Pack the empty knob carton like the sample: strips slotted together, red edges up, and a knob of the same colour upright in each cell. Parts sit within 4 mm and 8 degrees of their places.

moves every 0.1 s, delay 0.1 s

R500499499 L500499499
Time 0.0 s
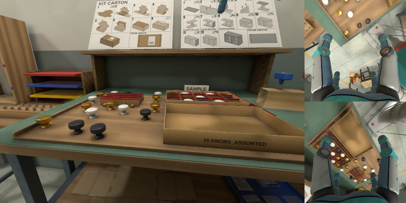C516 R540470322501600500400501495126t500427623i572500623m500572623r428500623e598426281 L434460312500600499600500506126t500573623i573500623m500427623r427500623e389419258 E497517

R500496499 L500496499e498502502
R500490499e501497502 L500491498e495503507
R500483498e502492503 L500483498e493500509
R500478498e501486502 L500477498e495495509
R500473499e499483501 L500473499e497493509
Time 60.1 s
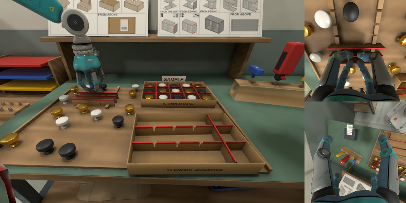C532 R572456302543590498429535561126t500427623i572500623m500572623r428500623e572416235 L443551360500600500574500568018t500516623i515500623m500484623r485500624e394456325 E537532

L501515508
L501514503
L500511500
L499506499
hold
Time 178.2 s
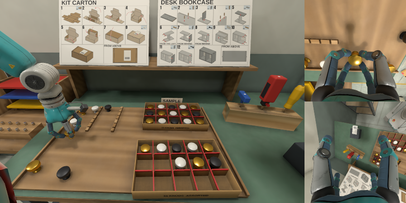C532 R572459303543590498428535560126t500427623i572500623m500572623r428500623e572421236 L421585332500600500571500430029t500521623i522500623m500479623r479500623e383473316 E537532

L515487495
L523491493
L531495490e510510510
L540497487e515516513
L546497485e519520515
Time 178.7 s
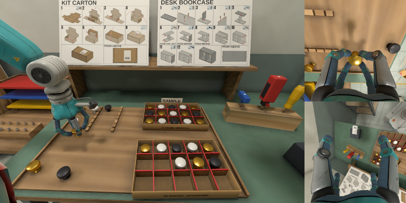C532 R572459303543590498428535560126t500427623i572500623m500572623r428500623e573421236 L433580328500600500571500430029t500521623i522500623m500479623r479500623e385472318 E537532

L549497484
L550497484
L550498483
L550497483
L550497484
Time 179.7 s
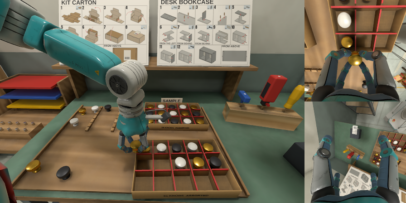C532 R573460304543590498429535561126t500427623i572500623m500572623r428500623e572422237 L488580313500600500571501430029t500521623i522500623m500479623r479500623e422499333 E537532

L539498486
L531500490
L520502493
L510503496
L503503498
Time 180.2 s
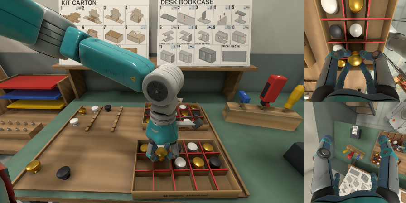C532 R572459303543590498428535560126t500427623i572500623m500572623r428500623e572421236 L505580306500600500571500430029t500521623i522500623m500479623r479500623e440505330 E537532

L500502499
hold
hold
hold
L499507499
L499515499
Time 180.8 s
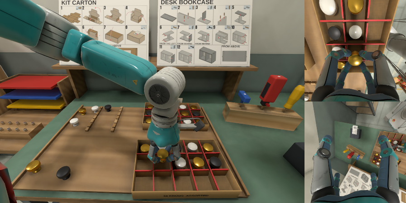C532 R572459303543590498428535560126t500427623i572500623m500572623r428500623e572421236 L506581306500600500571500430029t500521623i522500623m500479623r479500623e441506330 E537532

L499517499
L499515499
L500509499
L500503499t500496499i494500498m500506498r506500498
Lt500499499i498500499m500502499r502500499
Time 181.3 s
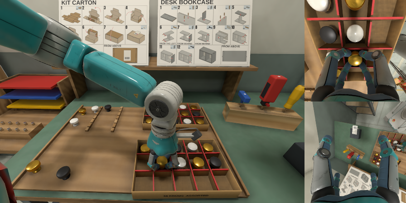C532 R572459303543590498428535560126t500427623i572500623m500572623r428500623e572421236 L506589306500600500571500430029t500521623i522500623m500479623r479500623e442510328 E537532

L499498500t500501500i501500500m500499500r499500500
L500497500t500502500i502500500m500498500r498500500
hold
hold
hold
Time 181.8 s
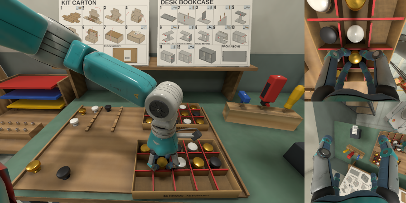C532 R572459303543590498428535560126t500427623i572500623m500572623r428500623e572421236 L506589306500600500571500430033t500523623i524500623m500477623r477500623e442510328 E537532

hold
L499491499
L498484499t500501500m500499500r499500500
L495484499
L489487498i501500500
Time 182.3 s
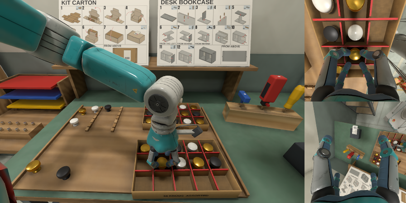C532 R572459303543590498428535560126t500427623i572500623m500572623r428500623e572421236 L505585306501600500571499430034t500524623i524500623m500476623r476500623e441508329 E537532

L478491498m500499500
L468495496t500501500m500499500r499500500
L459498495
L452499495t500501500i501500500m500498500r498500500
L448500495t500501500
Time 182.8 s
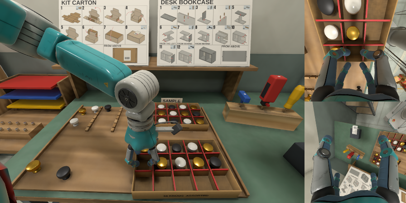C532 R572459303543590498428535560126t500427623i572500623m500572623r428500623e572421236 L489582304501600500571499430037t500525623i525500623m500475623r475500623e429505330 E537532

L447500495t500501500i502500500
L448499495501500501500t500501500m500499500r499500500
L448499495t500502500i502500500m500499500r499500500
L448500494m500499500r499500500
L448500494m500498500r498500500
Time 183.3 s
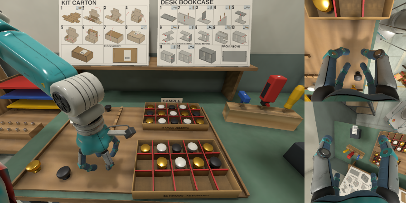C532 R572459303543590498428535560126t500427623i572500623m500572623r428500623e572421236 L461582301500600500571500430040t500527623i527500623m500473623r473500623e404496326 E537532

L449499495i501500500
L452499495m500499500r499500500
L460501496
L469503497
L481504498
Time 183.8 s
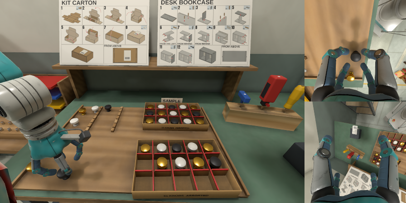C532 R572459303543590498428535560126t500427623i572500623m500572623r428500623e573421236 L436583299500600500571500430043t500528623i528500624m500472623r472500623e386483317 E537532

L491505499
L496505500e502501502
L499503499
hold
hold
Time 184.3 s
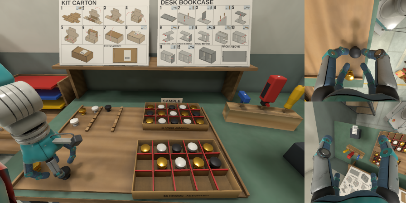C532 R572459303543590498428535560126t500427623i572500623m500572623r428500623e572421236 L432586298500600500571500430043t500528623i528500624m500472623r472500623e384481316 E537532

L500499500
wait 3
L500506500t500497499i496500499m500503499r503500499
L500513500t500493498i491500497m500508497r509500497
L500513499t500498499i497500499m500502499r503500499
L500510499t500501501i501500501m500500501r499500501
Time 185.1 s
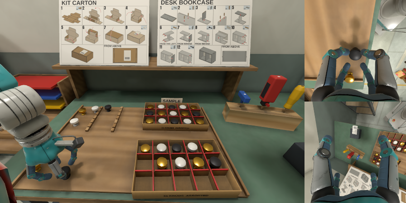C532 R572459303543590498428535560126t500427623i572500623m500572623r428500623e573421236 L432589299500600500571500430037t500525623i525500623m500474622r474500622e385484316 E537532

L500505499t500503501m500497502
L499502500i503500501
Li501500500
Lt500496500i495500500m500504500r504500500
Lt500495500m500505500r505500500
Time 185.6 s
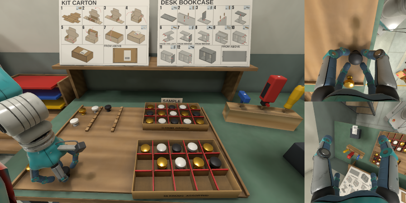C532 R572459303543590498428535560126t500427623i572500623m500572623r428500623e573421236 L432592299500600500571500430039t500526623i526500623m500474623r474500623e385487316 E537532

Lt500495500m500505500r505500500
Li494500500m500505500r505500500
Lt500501500i499500500m500501500r506500500
Lt500496499i494500498m500505498r505500498
Lt500493497i490500495m500510496r509500496
Lm500509496r508500496
hold
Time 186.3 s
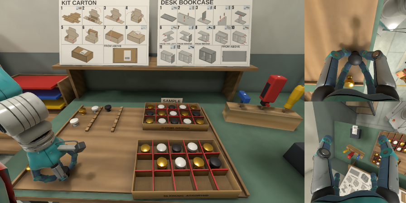C532 R572459303543590498428535560126t500427623i572500623m500572623r428500623e572421236 L432592299500600500571500430030t500522623i522500624m500478623r479500624e385487316 E537532

hold
L500491499
L500482499
L500478500
L502478500
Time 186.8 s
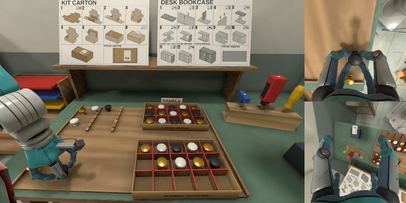C532 R572459303543590498428535560126t500427623i572500623m500572623r428500623e573421236 L432588298500600500571500430030t500522623i521500623m500479623r479500623e384484316 E537532

L506482500
L512487501
L520491502
L528494503
L537496504
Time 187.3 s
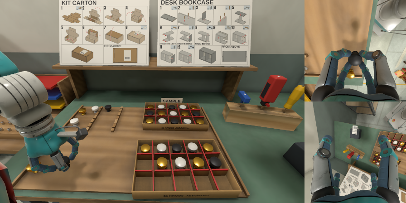C532 R572459303543590498428535560126t500427623i572500623m500572623r428500623e573421236 L438581299500600500571500430030t500522623i521500623m500479623r479500623e386481318 E537532

L544497505
L548497505e537523519
L550497505
L551497505
L550497505
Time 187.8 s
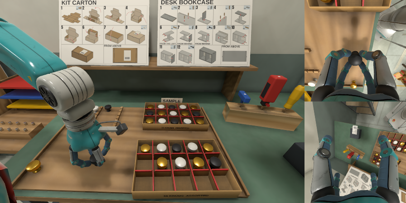C532 R572459303543590498428535560126t500427623i572500623m500572623r428500623e573421236 L462580302500600500571500430030t500522623i521500623m500479623r479500623e403493327 E537532

L548497504
L545497504500500499500
L538499504
L529500503
L518502501
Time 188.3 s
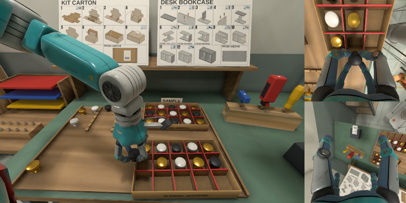C532 R572459303543590498428535560126t500427623i572500623m500572623r428500623e572421236 L487579305500600500571500430030t500522623i521500623m500479623r479500623e424501331 E537532

L509503500
L502503500
L500502500
Li491501497r509501496
hold
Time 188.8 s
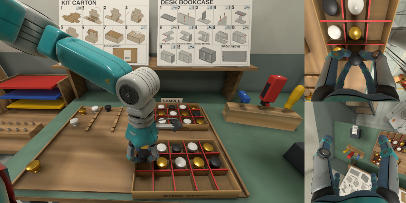C532 R572459303543590498428535560126t500427623i572500623m500572623r428500623e572421236 L492581306500600500571500430030t500522623i521500623m500479623r479500623e429504331 E537532

hold
L499506499
L498514498
L499516498
L500514499
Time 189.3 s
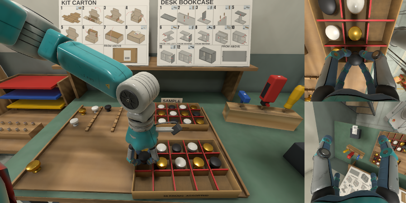C532 R572459303543590498428535560126t500427623i572500623m500572623r428500623e572421236 L492585306500600500571500430030t500522623i522500623m500479623r479500623e429506330 E537532

L499509499
L499504499t500496499i493501498m501506498r506501498
Lt500498499i497500499m500502499r502500499
L499498500t500501500i501500500m500499500r499500500
Lt500502500i502500500m500498500r498500500
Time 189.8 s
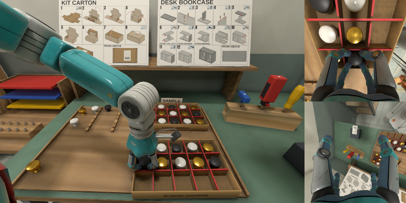C532 R572459303543590498428535560126t500427623i572500623m500572623r428500623e572421236 L492589305500600500571500430030t500522623i522500624m500479623r479500623e430508329 E537532

Lm500498500
hold
hold
L499499499
L499498499m500498501r498500500
L499491499m500497501
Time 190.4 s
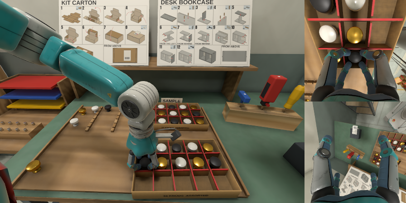C532 R572459303543590498428535560126t500427623i572500623m500572623r428500623e572421236 L492589306500600500571500430033t500524623i524500624m500478623r478500623e430508329 E537532

L498485499
L494484499i501500500
L488487500r499500501
L478492500r499500501
L468496499t500501500i501500499r499500500
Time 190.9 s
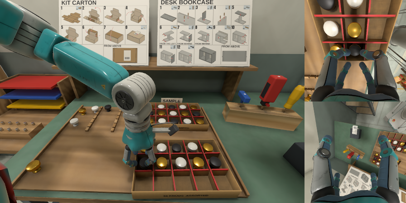C532 R572459303543590498428535560126t500427623i572500623m500572623r428500623e572421236 L489583305500600500571500430035t500524623i524500624m500475624r476500623e426504330 E537532

L458498498
L451499498t500502500m500499500r499500500
L448499498i501500500e458477492
L448499499i501500500r498500500
L448500499m500499500
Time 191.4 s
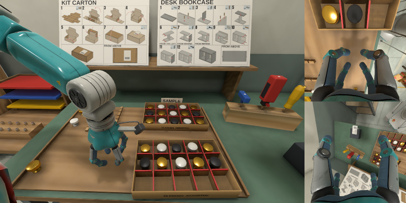C532 R572459303543590498428535560126t500427623i572500623m500572623r428500623e572421236 L466582305500600500571500430038t500526623i525500623m500475624r475500623e406496327 E537532

L447500499t500501500i502500501m500499500
L447499499i501500500r499500500
L448499499t500501500i502500500m500498500r499500500
L448499498t500501500i501500500r499500500
L448500498500501501500t500501500i501500500r498500500
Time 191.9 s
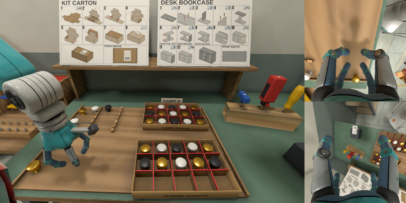C532 R572460303543590498428535560126t500427623i572500623m500572623r428500623e573421236 L440583304500600500571500430040t500527623i527500623m500474624r473500623e386480318 E537532

L449500499i501500500
L452500499500500500500r499500500
L460501499
L469502499
L481504500
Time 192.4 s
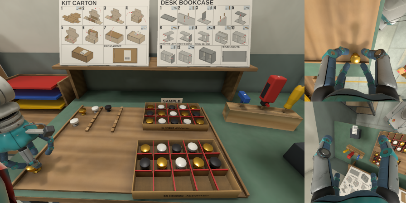C532 R572460303543590498428535560126t500427623i572500623m500572623r428500623e573421236 L412583303500600500571500430042t500528623i528500623m500472624r472500623e377466309 E537532

L491505500
L497505499
L499503499
hold
L500499500
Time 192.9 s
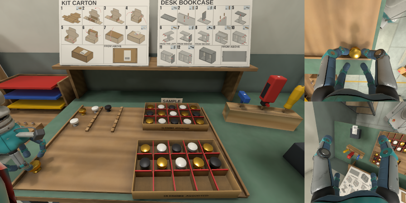C532 R572460303543590498428535560126t500427623i572500623m500572623r428500623e573421236 L406586303500600500571500430042t500528623i528500623m500472624r472500623e376467309 E537532

hold
hold
hold
L499499500
hold
hold
hold
L499498500
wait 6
L500507499t500497499i496500499m500505499r504500499
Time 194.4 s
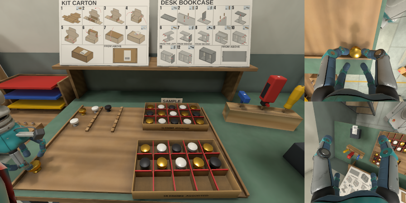C532 R572460303543590498428535560126t500427623i572500623m500572623r428500623e573421236 L406586304500600500571500430042t500528623i528500623m500472624r472500623e376466309 E537532

L501514498t500493498i491500497m500510497r509500497
L501514498t500497499i497500499m500504499r503500499
L500511499t500501501i501500501m500498501r499500501
L500506500m500495501
L499502500t500502501i502500501
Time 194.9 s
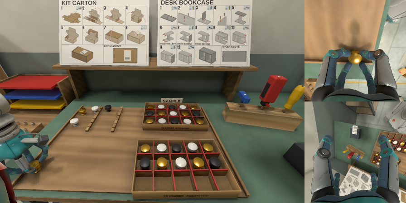C532 R572460303543590498428535560126t500427623i572500623m500572623r428500623e573421236 L406591303500600500571500430034t500524622i524500622m500477622r476500622e377472309 E537532

Lr499500500
Lt500495500i496500500m500504500r504500500
Lt500494500i495500500r505500500
Lt500494500m500505500r505500500
Lt500499500i495500500m500505500r505500500
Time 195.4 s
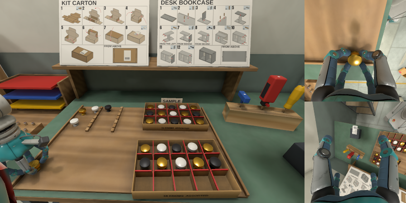C532 R572460303543590498428535560126t500427623i572500623m500572623r428500623e573421236 L406592303500600500571500430032t500522624i523500623m500477623r477500623e377473310 E537532

Li500500499m500501500r506500500
Lt500496498i496500498m500504498r503500498
Lt500491496i491500496m500508496r508500496
Lt500491497i489500496m500509496
Lt500493498i491500497m500507497r506500497
Lt500494498r506500498
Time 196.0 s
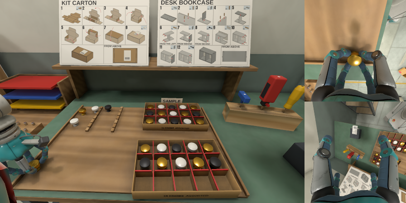C532 R572460303543590498428535560126t500427623i572500623m500572623r428500623e573421236 L406592303500600500571500430029t500521623i523500623m500478623r480500623e377473310 E537532

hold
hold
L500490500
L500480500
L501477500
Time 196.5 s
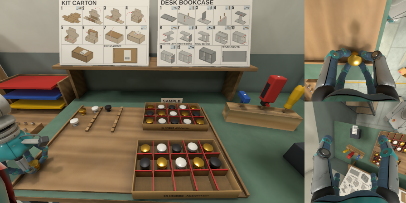C532 R572460303543590498428535560126t500427623i572500623m500572623r428500623e573421236 L406592303500600500571500430029t500521624i523500623m500478623r480500623e377472309 E537532

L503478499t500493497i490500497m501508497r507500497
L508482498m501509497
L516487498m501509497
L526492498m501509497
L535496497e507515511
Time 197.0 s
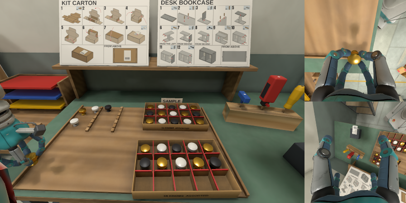C532 R572460303543590498428535560126t500427623i572500623m500572623r428500623e573421236 L410581303500600500571500430029t500520623i523500624m500478623r481500623e377464308 E537532

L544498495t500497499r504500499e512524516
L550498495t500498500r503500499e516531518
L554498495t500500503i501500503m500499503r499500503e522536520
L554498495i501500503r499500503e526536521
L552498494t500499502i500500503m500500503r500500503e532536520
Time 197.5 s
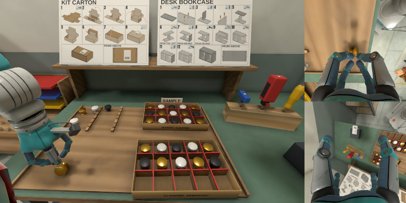C532 R573460304543590498429535561126t500427623i572500623m500572623r428500623e572421237 L435581302500600500571500429014t500513621i513500621m500486621r487500620e384478318 E537532

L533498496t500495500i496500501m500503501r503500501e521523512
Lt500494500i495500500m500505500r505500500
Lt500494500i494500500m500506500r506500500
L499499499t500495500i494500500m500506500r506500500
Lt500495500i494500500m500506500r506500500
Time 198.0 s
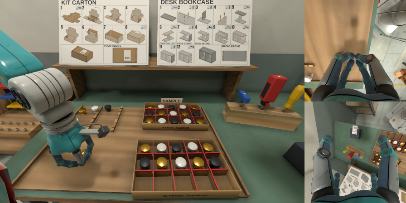C532 R572460304543590498429535561126t500427623i572500623m500572623r428500623e572422237 L449580301500600500571500429006t500508623i510500624m500489623r490500623e393488324 E537532

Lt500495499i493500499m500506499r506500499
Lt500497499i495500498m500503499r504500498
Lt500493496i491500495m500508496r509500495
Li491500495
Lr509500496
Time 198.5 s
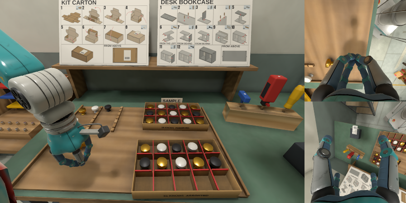C532 R572459303543590498428535560126t500427623i572500623m500572623r428500623e572421236 L449580300500600500571500430001t500506624i508500625m500492624r492500624e393487322 E537532

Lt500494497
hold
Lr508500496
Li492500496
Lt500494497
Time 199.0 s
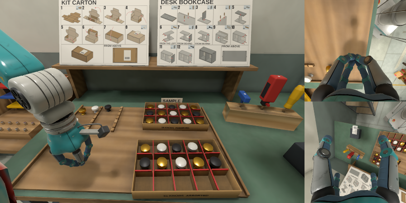C532 R572459303543590498428535560126t500427623i572500623m500572623r428500623e572421236 L449580300500600500571500430000t500506624i507500624m500493624r493500625e393487322 E537532

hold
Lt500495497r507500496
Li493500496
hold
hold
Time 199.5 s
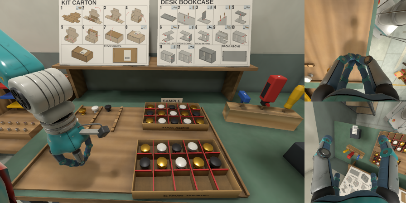C532 R572459303543590498428535560126t500427623i572500623m500572623r428500623e572421236 L449580300500600500571500430000t500506624i507500624m500493624r493500624e393487322 E537532

L498499501
L496499504
L493499506t500498497i496500497m500504497r504500497
L491499508t500502498i500500498m500500498r499500498
L489500510500501500500t500507499i506500499m500495499r494500499
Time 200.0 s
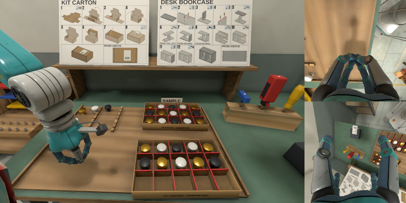C532 R572459303543590498428535560126t500427623i572500623m500572623r428500623e572421236 L447580302500600500571500430001t500507623i508500624m500493623r492500624e391485322 E537532

L488500512t500505500i505500500m500496500r495500500
L486500513t500508500i508500500m500493500r492500500
L484500516
L482501517500501500500t500507500i508500500m500492500r492500500
L481501518i505500500r495500500
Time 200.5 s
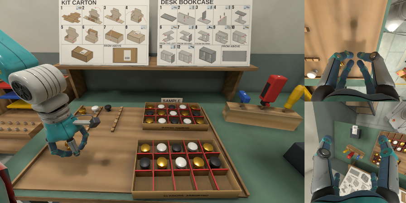C532 R572459303543590498428535560126t500427623i572500623m500572623r428500623e572421236 L440580308500600500570500429015t500515623i515500623m500487623r485500623e387479320 E537532

L480500519500501500500t500507500i508500500m500492500r493500500
L480500519t500504500i505500500
L482501518501501500500t500507500i507500500m500492500r493500500
L484501516t500504500i504500500r496500500
L486500513500501500500t500506500i506500500m500494500r494500500
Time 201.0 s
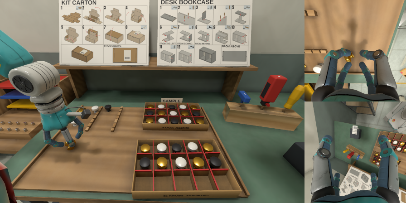C532 R572459303543590498428535560126t500427623i572500623m500572623r428500623e572421236 L429581320500600500569500427035t500524623i524500623m500476623r476500623e384472317 E537532

L487500512m500495500
L490500510t500504500i504500500m500496500r495500500
L492500508t500503500i504500500m500496500r496500500
L494501505
L496502503
